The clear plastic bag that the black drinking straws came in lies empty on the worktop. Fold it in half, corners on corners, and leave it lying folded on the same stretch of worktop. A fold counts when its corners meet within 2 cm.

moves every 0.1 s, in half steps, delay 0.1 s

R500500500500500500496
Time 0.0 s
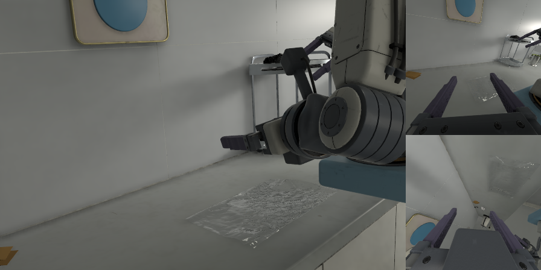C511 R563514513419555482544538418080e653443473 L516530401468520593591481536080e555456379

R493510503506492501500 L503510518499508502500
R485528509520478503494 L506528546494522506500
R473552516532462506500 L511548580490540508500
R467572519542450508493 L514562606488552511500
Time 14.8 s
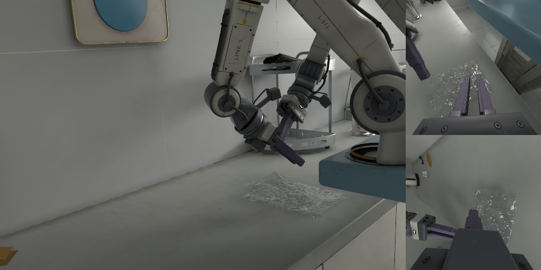C511 R541563502450574456556567549000e606453510 L551565475568567529540500408014e535455442

R477526483500492500500 L530522512500494500500
R467538477500490500500 L543534518500490500500
R461546476500488500500 L548538518500488500500
R464556482 L538550507
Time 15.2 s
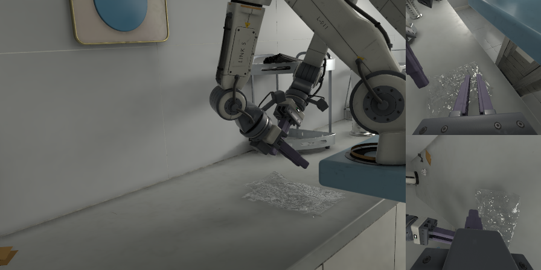C511 R538567500452574454554567551000e600457511 L556568477567567532543500410014e535457445

R469568490 L524564492
R468572494 L508570476
R464572494 L498572466
R460568492502500501500 L494568461
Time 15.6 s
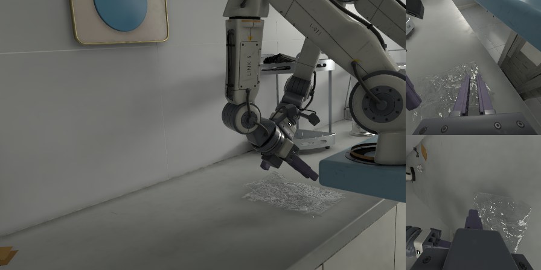C511 R533576498453574452553567552000e593463513 L560576476566567534545500411014e529461448

R459566491 L490566459
R464558489 L490558463
R471548489 L490548470
R481534493 L491536480
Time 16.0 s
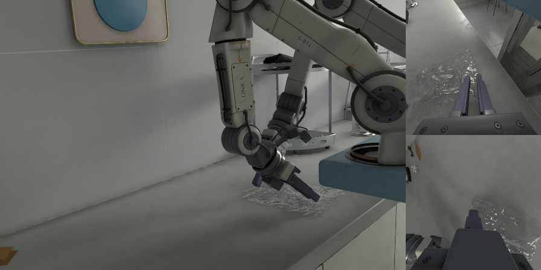C511 R527586497453574452552567553000e585472514 L558587470566567534546500411014e519471447

R489524495 L495524490
L497514493
hold
hold
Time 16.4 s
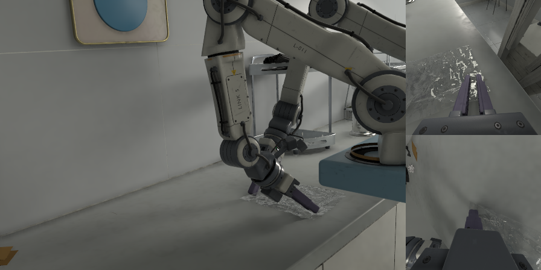C511 R525591496453574453552567553000e581476514 L557591468566567534545500411014e515475446

hold
hold
R499490502 L500492500
R499476502 L500478500
R503448499 L501450503
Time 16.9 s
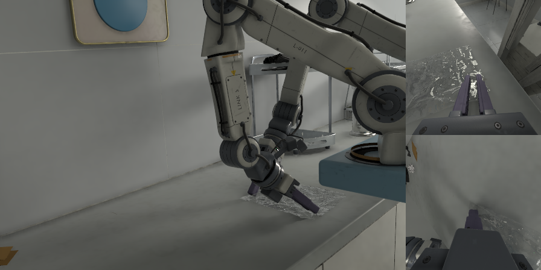C511 R525590496453574453552567553000e582475514 L557590467566567534546500411014e515474446

R510420499 L499420506500498500516
R532394506 L483396504
R559380515498500499524 L463384498500498500529
R594384535 L431392490498490503500
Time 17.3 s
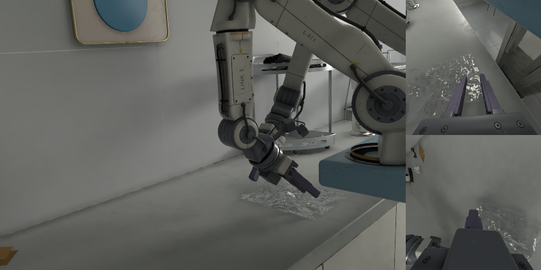C511 R528576496453574453552567553007e591464511 L555577468566567535546500411055e526462441

R621398552498500499540 L401410485496480507525
R642420567501500498524 L380434481495468508500
R654438575502498497517 L372454482492460509500
R649456574503498495500 L381472487492460509500
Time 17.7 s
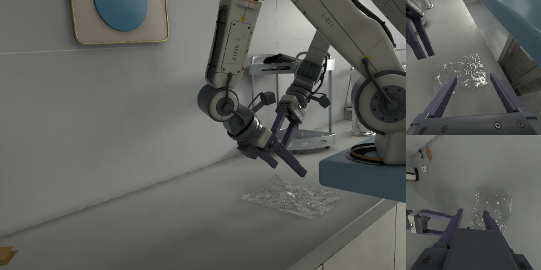C511 R548561506453575453553567553064e610452512 L539565466558571541558500418080e534454432

R634472565503498495500 L400482494492462509500
R595486545 L433492498
L462496500497484505500
hold
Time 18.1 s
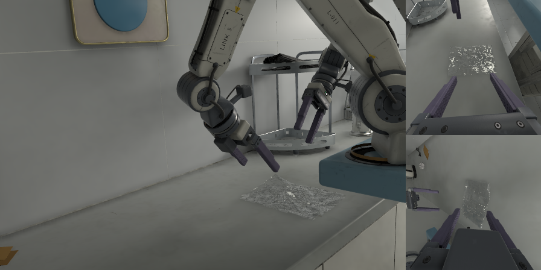C511 R565558514454576454553565554064e621448513 L526562465548574547570500429080e534453428

R505500503501500498500
R502500501
hold
R499500497500500500480 L503500499500502500480
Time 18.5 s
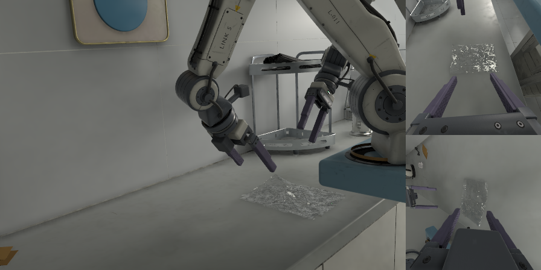C511 R566558514455576454554565554064e621448512 L525562465546575548571500430080e535453428

R486502484498506503500 L513502506501510498500
R468506468497510505478 L524506510502518497470
R435518457 L541516509502522497500
R405530452498506503485 L556526502503520495477
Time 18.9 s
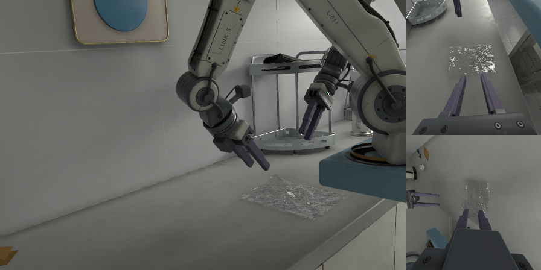C511 R562559511452575455555566552024e619448512 L528563466551574545566500425035e534454430

R381546449 L570540497503520495500
R366562447500502500493 L580552496503520495488
R364578446 L584564498503520495500
R370592447 L584574498503518495500
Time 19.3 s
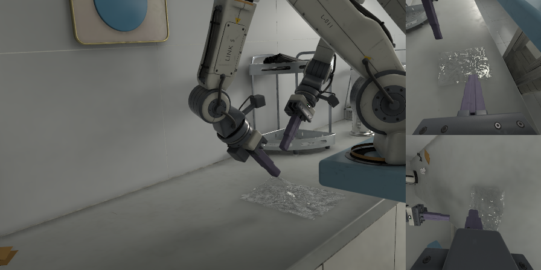C511 R542567503451575455555566551000e604455512 L540570466557572540558500418000e530457433

R389602452 L574582499503516495500
R411606458 L564586500502514497500
R437596468 L544582501
R462582478 L528572501
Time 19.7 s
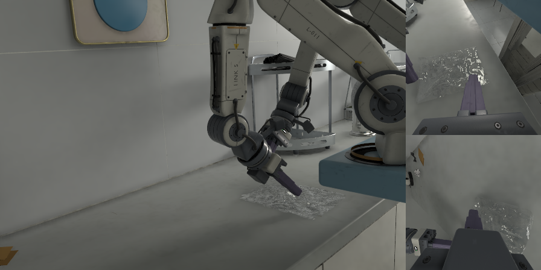C511 R528581496451575455555566551000e590465512 L549582466562570537552500414000e523464438

R481560488 L513556501500502500500
R493542496 L506540499
R497524501 L504524498
R497512501 L503512495
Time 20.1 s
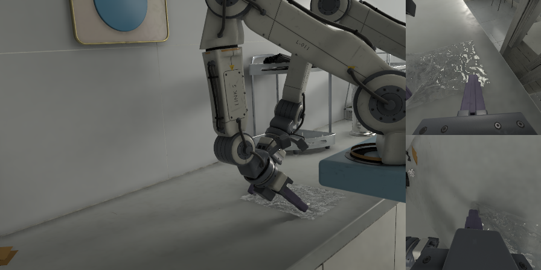C511 R525591494451575455555566551000e581475512 L552591466562569536550500414000e515473442

R496506502 L507504493
R497504505 L509502489
L512502489
R497502505 L511502486
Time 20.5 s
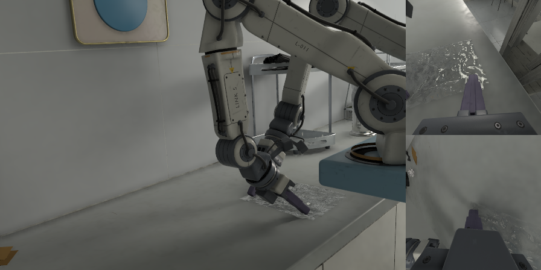C511 R524591495451575455555567551000e581475512 L553591465562569536550500414000e514474441

R498502503500500500500
hold
hold
hold
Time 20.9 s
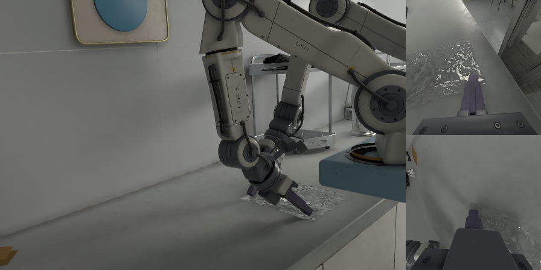C511 R524591495451574455555567550000e581476513 L554591463562569536550500414000e514474440

hold
hold
R499504502
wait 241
R499502502
R498492503 L500492500
R498478503500502500500 L502478501
R499448502 L501450503
R509420501 L497420505500500500525
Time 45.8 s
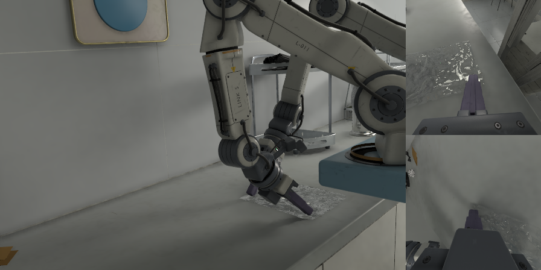C511 R524590495451574455555567550000e581475513 L554590463562569536550500414000e515473440

R529394506 L480396506
R557382514500500500524 L460386508500498500536
R591384531 L431394504499492502500
R623398544500500500535 L406410500497486505526
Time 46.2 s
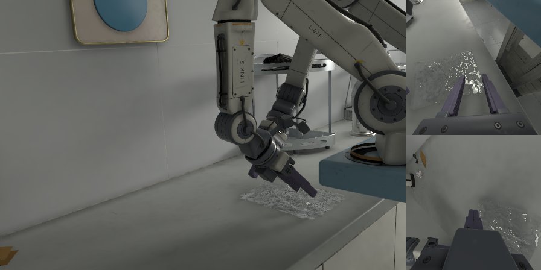C511 R528574497450574455555567550024e595460510 L551574465562570537551500414055e530457435

R647418559 L386434497495478504500
R660436565500498500516 L379454497494474506500
R653456565 L393472497494472506500
R637472557499498497500 L417482497496476507500
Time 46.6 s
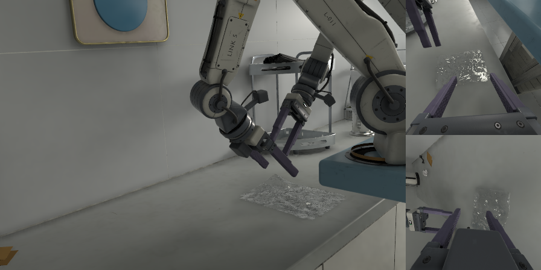C511 R547561504449574456555567550064e610451510 L536565464556572540558500419080e534454431

R596486539 L449490499497482505500
L473496502
hold
hold
